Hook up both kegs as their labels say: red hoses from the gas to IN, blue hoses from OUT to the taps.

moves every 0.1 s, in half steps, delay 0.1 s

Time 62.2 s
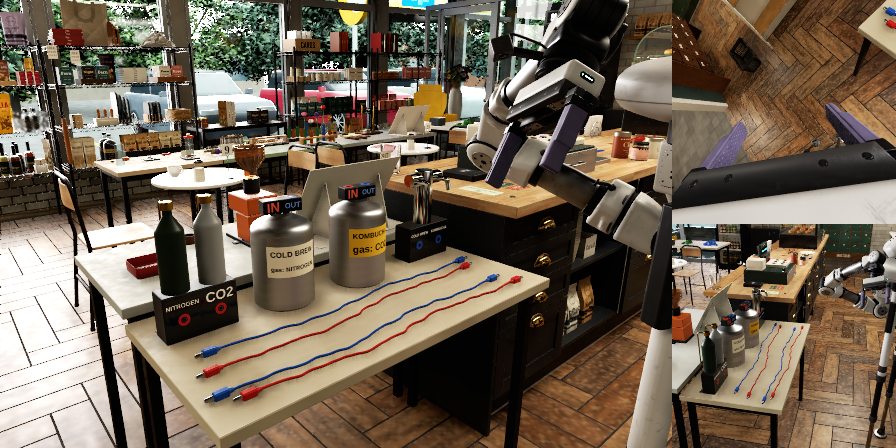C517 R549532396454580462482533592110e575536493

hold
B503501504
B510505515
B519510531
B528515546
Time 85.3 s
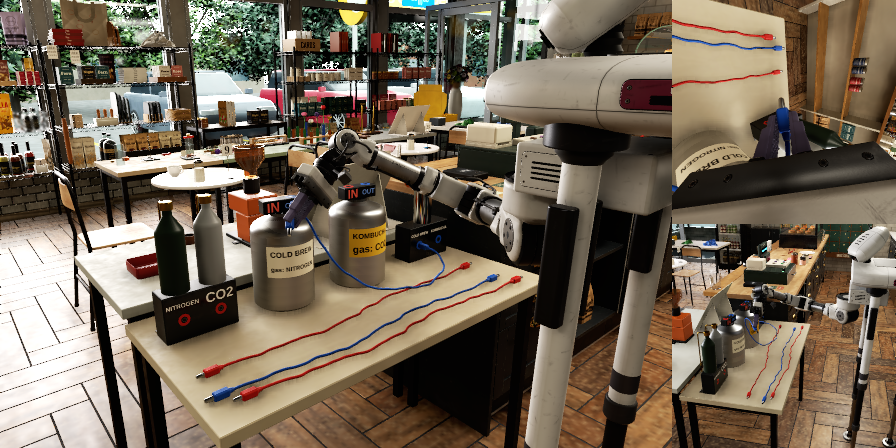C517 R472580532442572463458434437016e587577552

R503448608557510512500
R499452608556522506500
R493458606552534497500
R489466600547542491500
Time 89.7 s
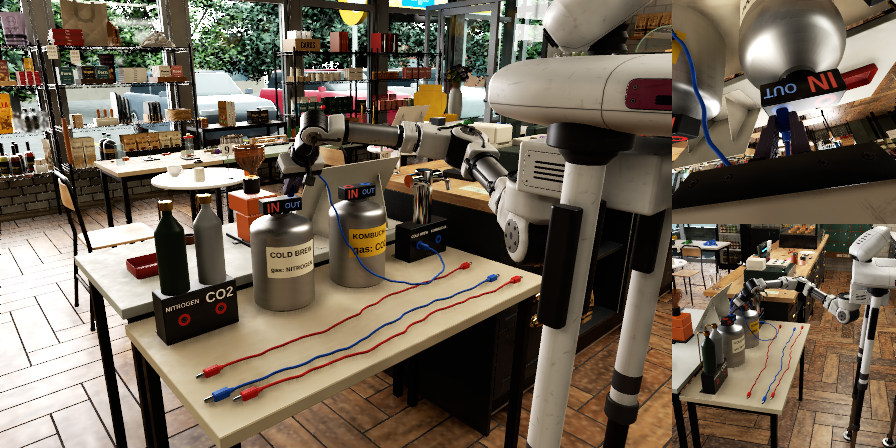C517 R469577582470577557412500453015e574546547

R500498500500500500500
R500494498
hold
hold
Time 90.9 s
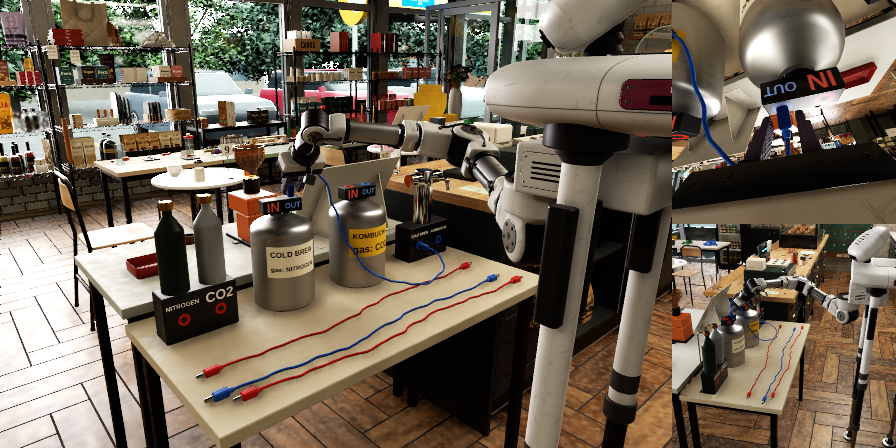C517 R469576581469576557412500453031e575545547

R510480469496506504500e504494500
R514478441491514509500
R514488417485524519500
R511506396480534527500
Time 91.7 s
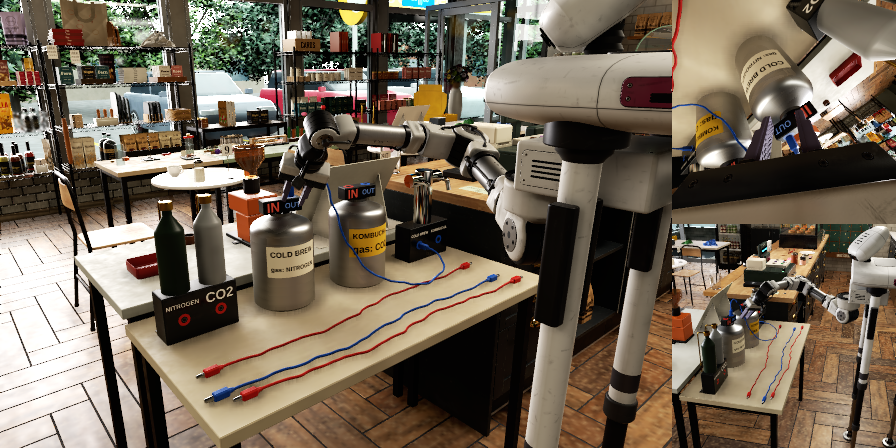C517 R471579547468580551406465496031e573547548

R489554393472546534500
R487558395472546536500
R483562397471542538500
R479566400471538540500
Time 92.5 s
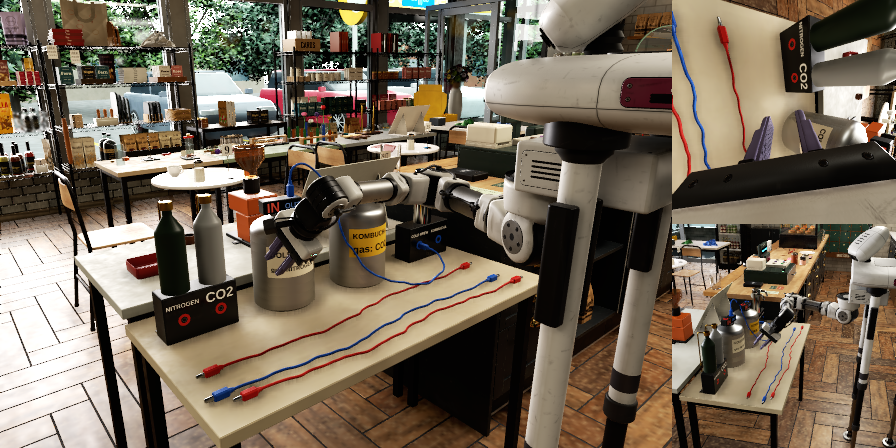C517 R460607508443572539452432556031e557575547

R439574452457488547500
R439570460449480539500
R438566466444476526500
R442562468439472512500
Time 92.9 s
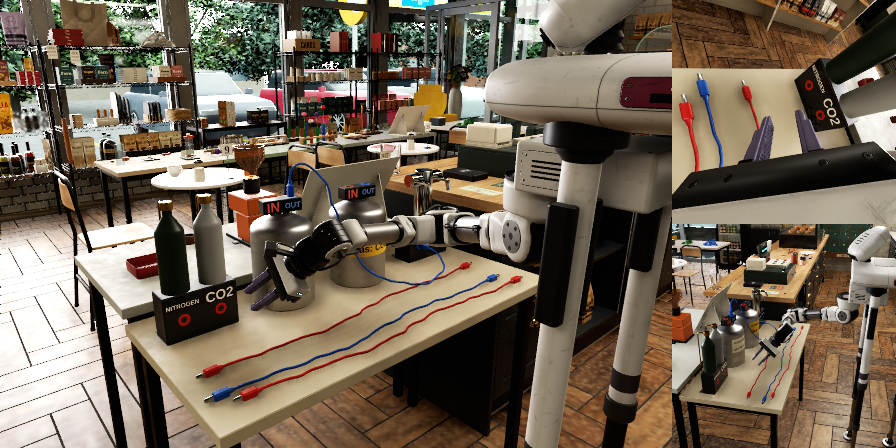C517 R447622498422562507462443573031e565600545

R444562468436470496500
R448560472439472482500
R452560475446476474500
R455562477458480473500
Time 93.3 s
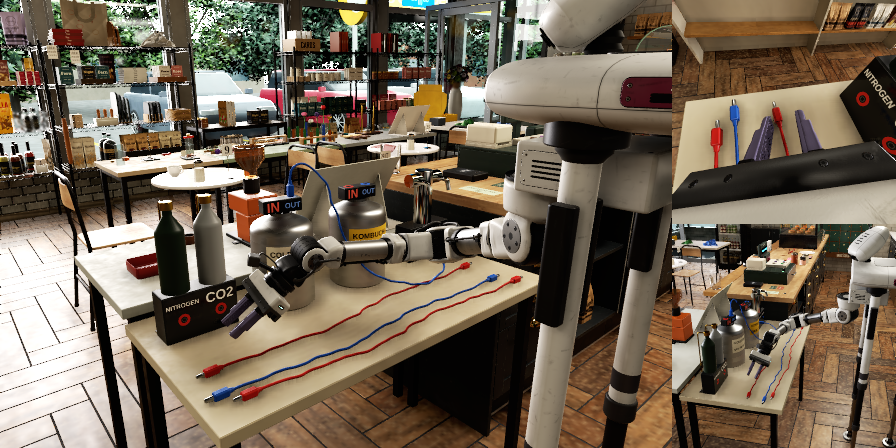C517 R436635492430563466444482581031e561604542

R465558480471484478500
R479544485485490487500
R490526493494496494500
hold
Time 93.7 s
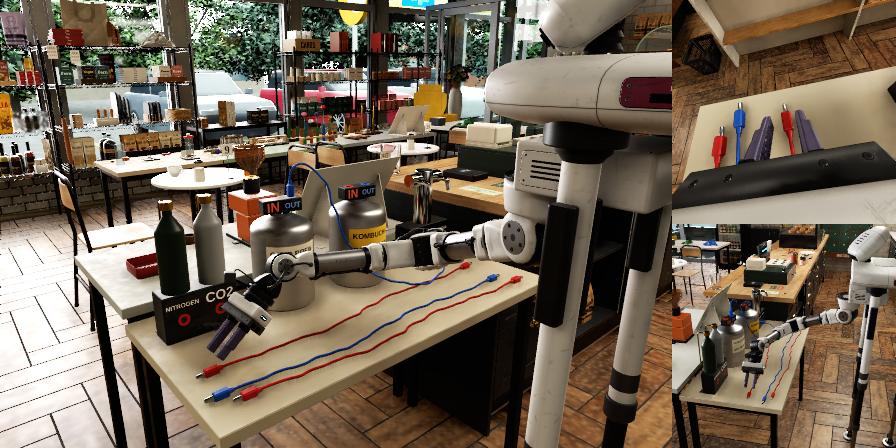C517 R431644488440564452437500578031e553607538

hold
R500502500
hold
R500504500
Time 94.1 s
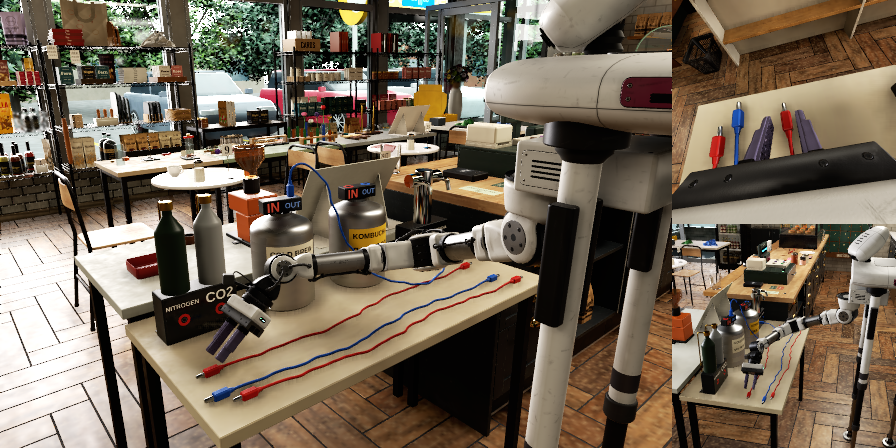C517 R431645488441564452437500578031e553607538

R498510498
R494522496
R490534493
R488536493
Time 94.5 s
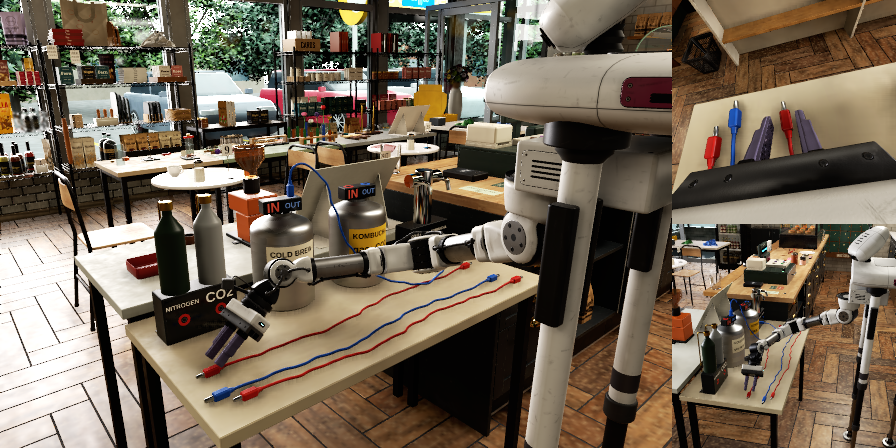C517 R430649487441564452437500578031e552609536

R492528495
R496516496
R498508498
hold
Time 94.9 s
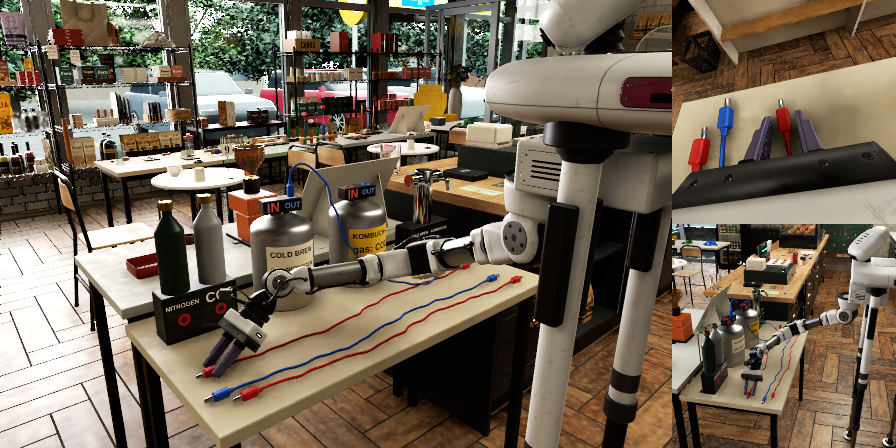C517 R429653487440564452437500578031e551611535

hold
R498504500500500500468
hold
hold
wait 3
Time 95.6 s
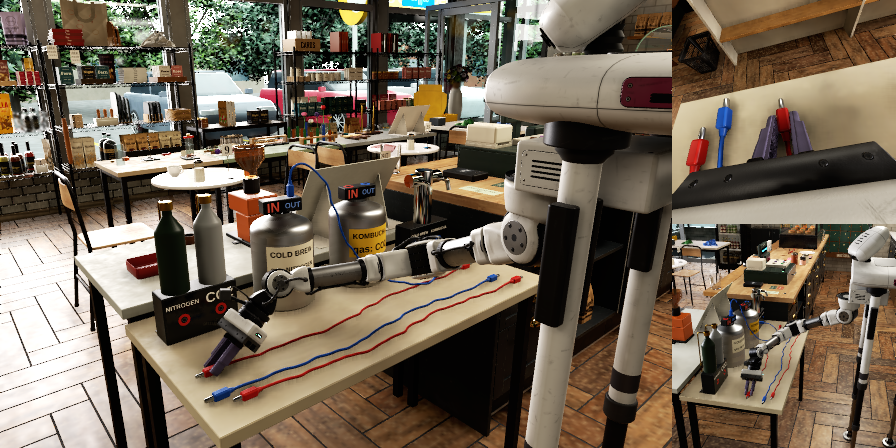C517 R428653487440564452437499578016e551611535

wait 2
R504494500498500498500
R506482504498502496500
R507460515497510490500
R511444521495520482500
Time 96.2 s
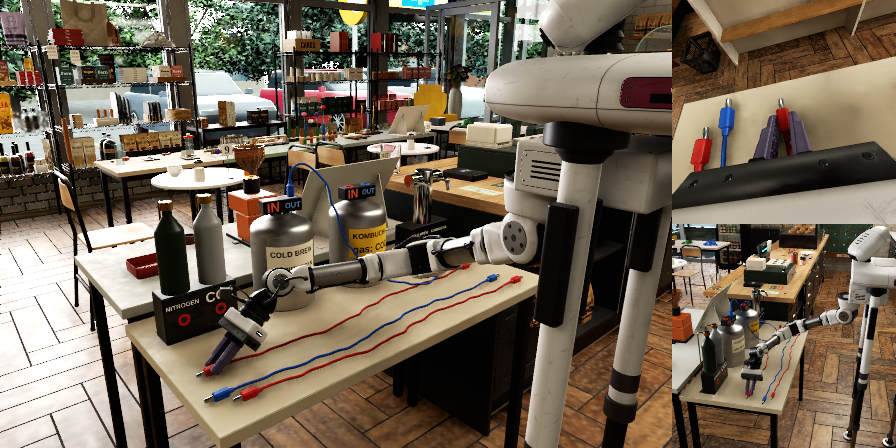C517 R429650488441565452438502579015e551608536

R512440529492532471500
R510446533490542465500
R510456537492552467500
R510466535496558472500
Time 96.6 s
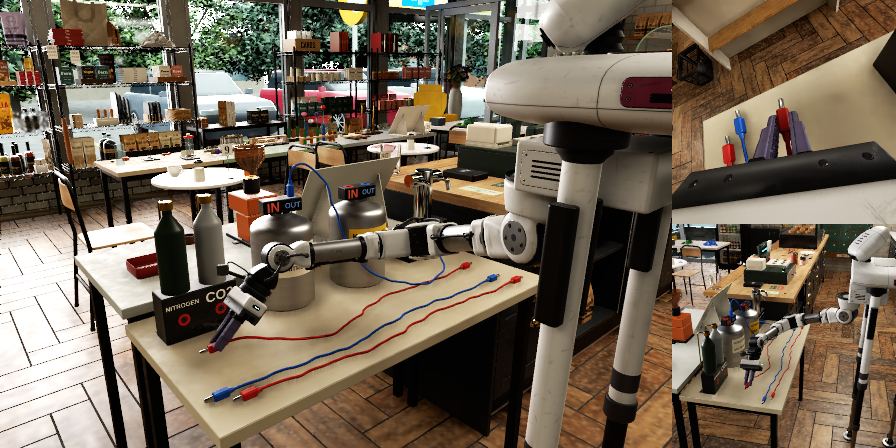C517 R431639494444574463462517591016e550595541

R512480537499564480500e497458510
R514488535505566486500e498470506
R518498537511566491500
R520504537514566495500
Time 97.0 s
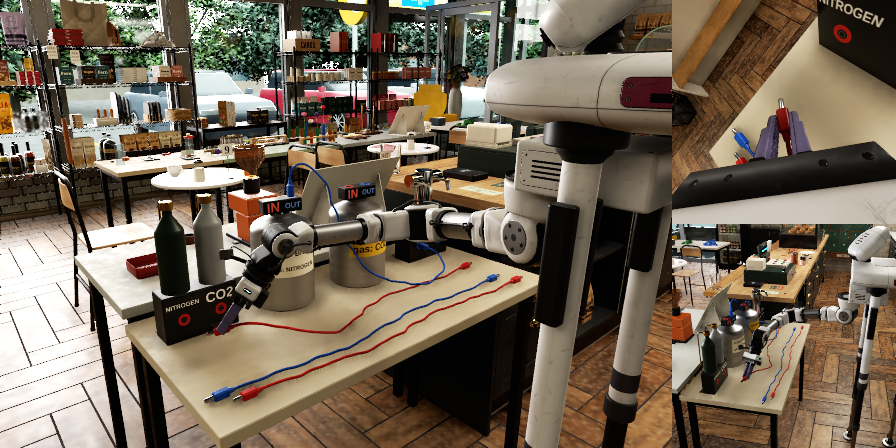C517 R434635500443581486502519598016e550589542

R519512539516566499500
R517516541520564503500
R513518545524562508500
R509518549525560512500
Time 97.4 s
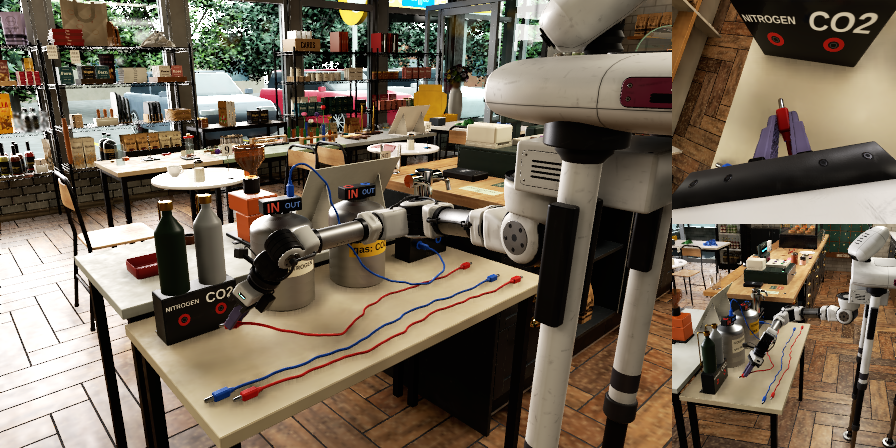C517 R438637510447580527552506585016e545587540

R501516552525552516500
R492514554525540518500
R487510543517526513500
R488506527509514509500
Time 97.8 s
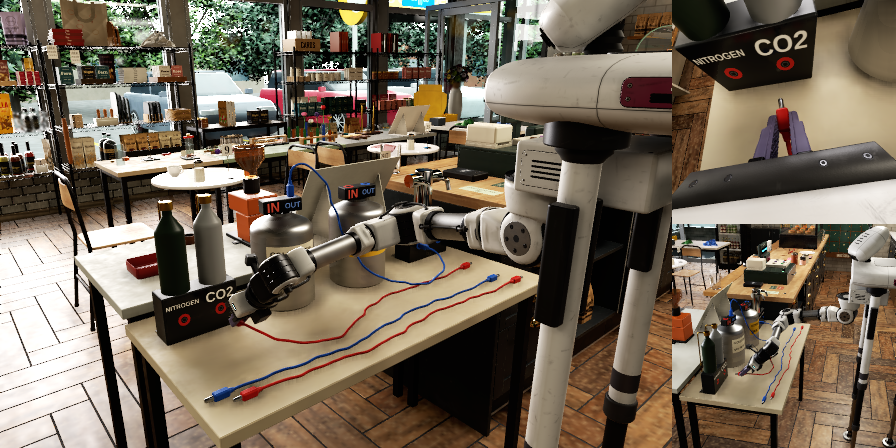C517 R438640521452567557577500564016e539590536

R493502514
R498500504502500500500
hold
hold
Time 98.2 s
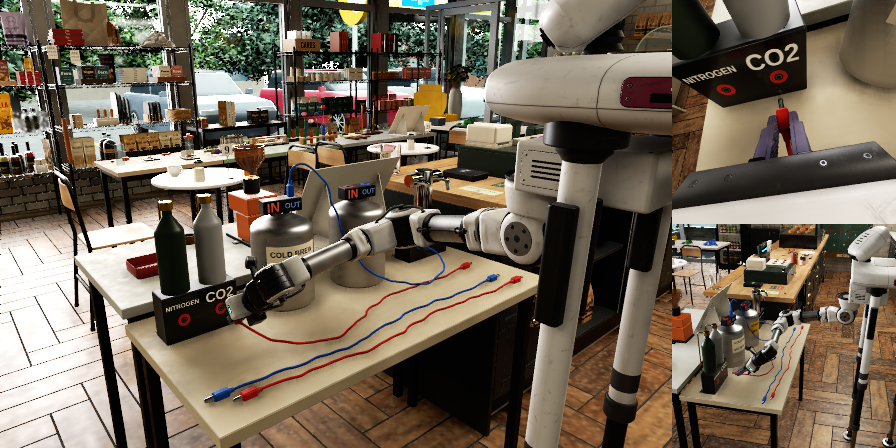C517 R437640523453564561579500561016e539590536

R491502513
R482502529
R478502533
R480502527
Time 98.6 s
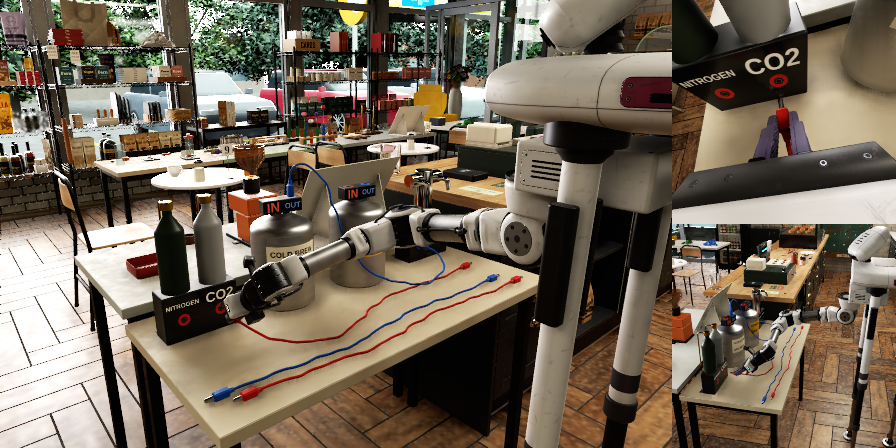C517 R434640527453564561579500561016e538590536

R483500521
R485500521
R485500521
R485500521
